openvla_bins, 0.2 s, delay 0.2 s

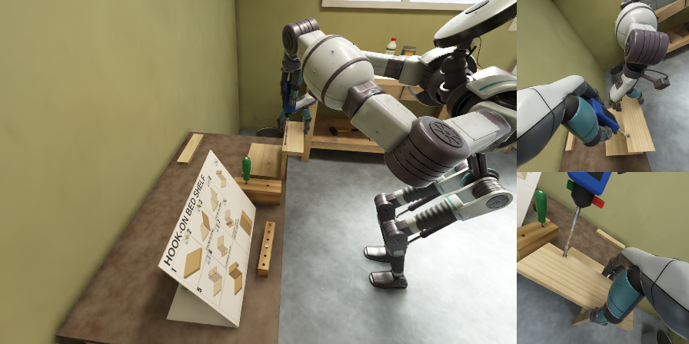R 162 -191 1148, -1 80 61, -99 -9 11, 78, tips 22 7 153, 30 106 155, 6 106 154. L 116 -273 937, -3 79 61, 15 61 -78, 35, tips 21 -29 153, 30 -84 154, 6 -84 154. Base. Camera 727, 1 -78 -62

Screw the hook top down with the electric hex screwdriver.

128 128 128 128 128 128 136 128 128 128 128 128 128 128 128 128 128 130 129 128 128 128 43 128 128 128 128 128 128 128 128 128 128 128 128
